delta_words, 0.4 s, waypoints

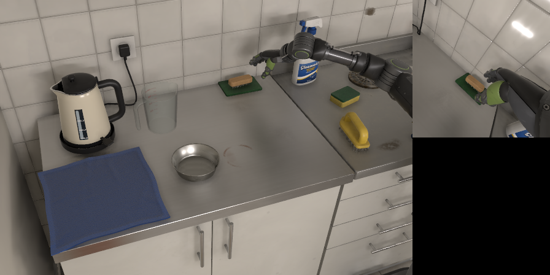R 202 851 1391, -23 97 4, -48 -15 86, 54, tips 16 42 113, 26 112 104, 6 113 111, -14 115 103, -29 96 92. Camera 976, 0 64 77, 100 0 0

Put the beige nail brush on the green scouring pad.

R right 5 down 1 near 8 tipaway 0 close 1t500500500i500500500m500501500r500500500l500501500
